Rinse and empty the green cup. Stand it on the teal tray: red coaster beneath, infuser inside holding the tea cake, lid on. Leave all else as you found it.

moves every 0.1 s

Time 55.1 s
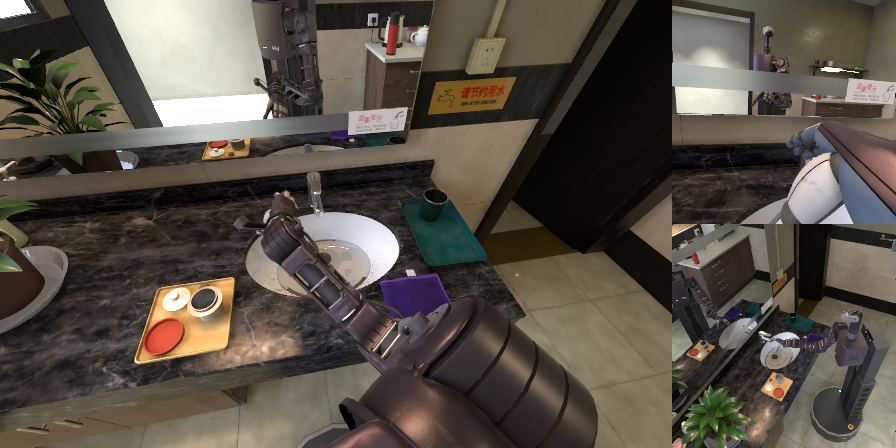C546 R455614366447574543529468590081t513486601i517593602m503593603r490594600l476592583e522623293 E456546

R453506455497477480500
R453507456497476481500e476498499
R453508456497476481500e472498498
R453510456497476482500e470497496
R454512456498476482500e461499480
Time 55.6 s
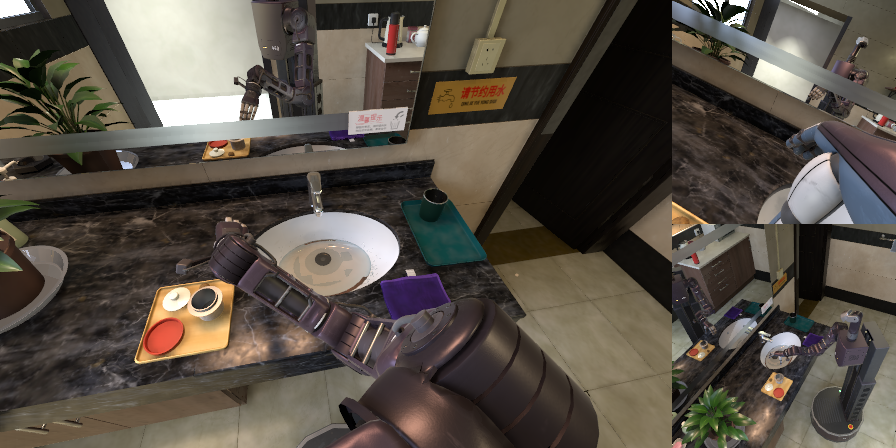C546 R432619343463591519479472593081t513486601i517593602m503593603r490594600l476592583e510621293 E456546

R454513456499476482500e451500463
R454514455499476482500e450496459
R456515456499477483500e456491465
R470511470500484489500e473492479
R488505488500493495500e489496492
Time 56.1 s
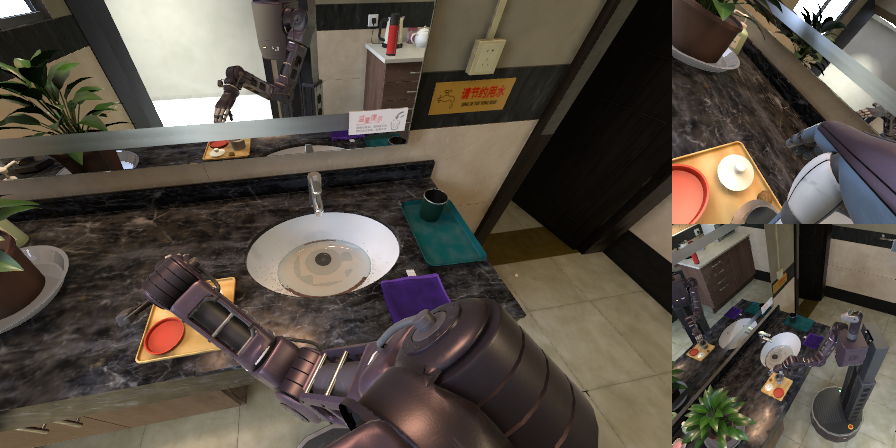C546 R414626324483598508442483580081t513486601i517593602m503593603r490594600l476592583e489619277 E456546

hold
hold
hold
hold
hold
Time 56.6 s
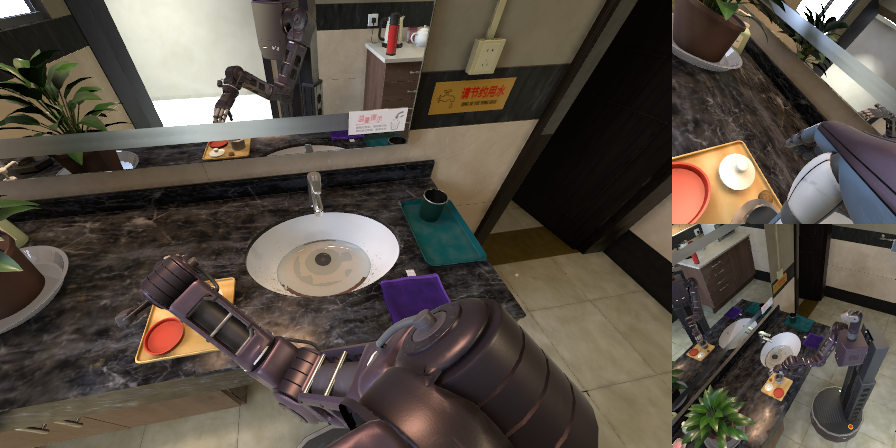C546 R413626324484598508441484579081t513486601i517593602m503593603r490594600l476592583e488619276 E456546

R500500499
hold
hold
R500500499
hold
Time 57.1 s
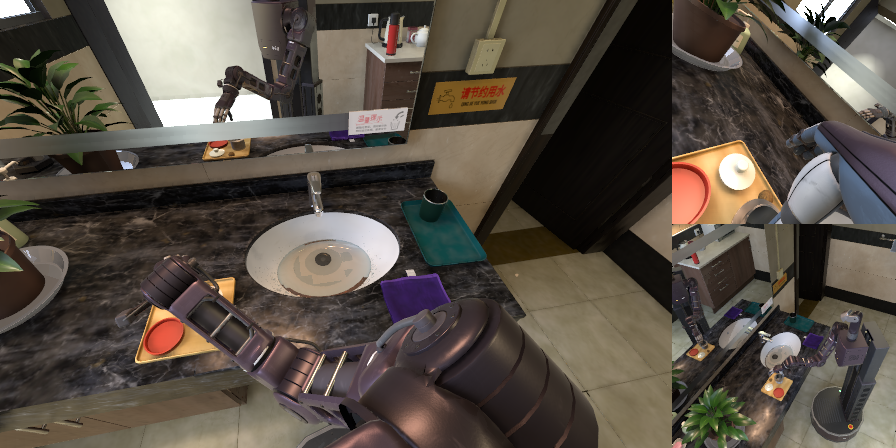C546 R413626324484598508441484579081t513486601i517593602m503593603r490594600l476592583e488619276 E456546

hold
hold
hold
hold
hold
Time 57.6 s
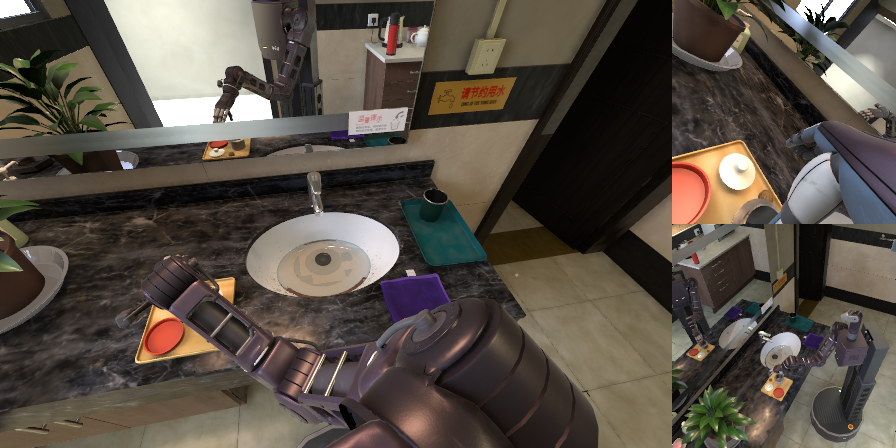C546 R413626324484598508441484579081t513486601i517593602m503593603r490594600l476592583e488619276 E456546

hold
hold
hold
hold
hold
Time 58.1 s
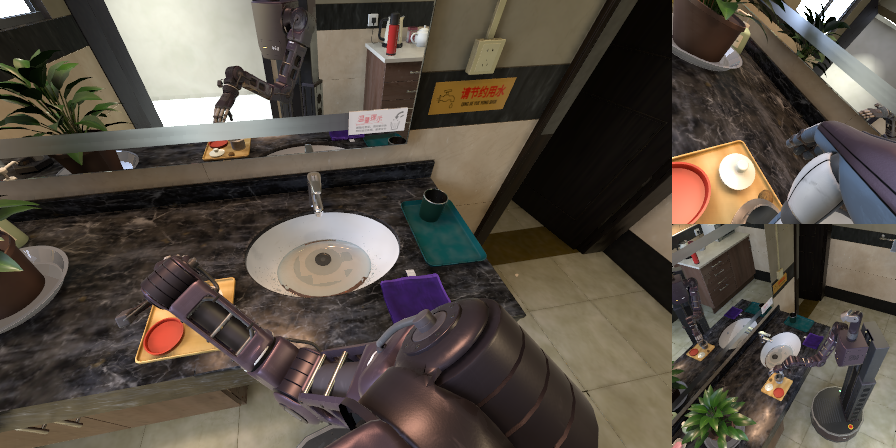C546 R413626324484598508441484579081t513486601i517593602m503593603r490594600l476592583e488619276 E456546

hold
hold
hold
hold
hold
